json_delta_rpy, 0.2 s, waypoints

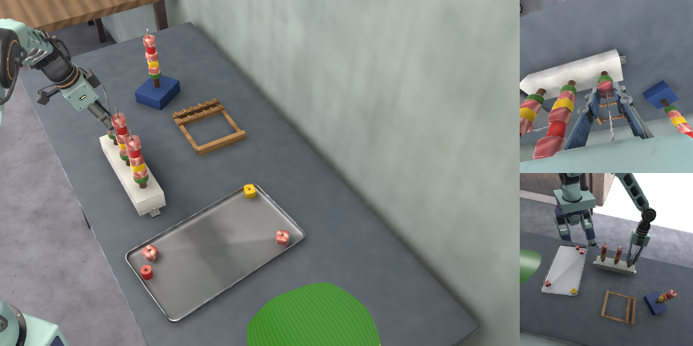R 665 145 120, 28 -25 -93, 65 76 -1, 29. Base. Camera -187 -550 1042, 65 22 -73, 33 -95 1

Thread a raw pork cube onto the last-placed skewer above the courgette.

{"arm": {"position": {"x": -0.1, "y": 0.2, "z": 0.0}, "rotation": {"roll": 0.2, "pitch": 0.1, "yaw": -0.6}, "grip": 0.17}, "base": {"forward": 0.0, "left": -0.1, "turn_left": 0.0}}
